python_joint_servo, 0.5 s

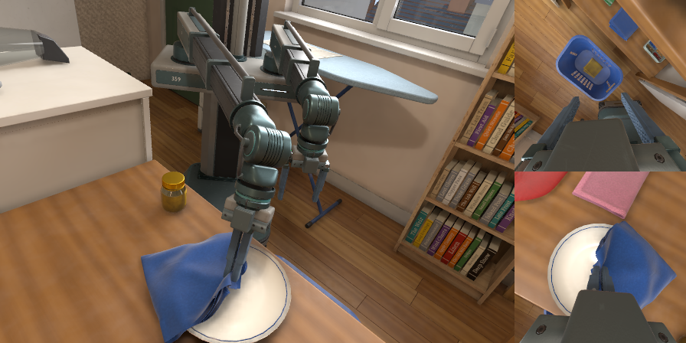R joints -16 215 215 -14 -72 41, 935 26 59, 36 -14 -92, -38 -93 0, 4. L joints 2 94 124 0 -90 0, 669 189 41, 0 0 -100, 3 -100 0, 80. Torso joints 531. Camera 1319 -5 545, -82 10 -56, 3 99 13
right.servo_j([-0.281, 0.215, 0.215, -0.251, -1.263, 0.708])
right.gripper.move(0.004)
left.servo_j([0.030, 0.094, 0.124, -0.001, -1.570, 0.001])
left.gripper.move(0.080)
torso.move(0.531)

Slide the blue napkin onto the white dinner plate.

right.servo_j([-0.338, 0.234, 0.234, -0.267, -1.275, 0.765])
right.gripper.move(0.000)
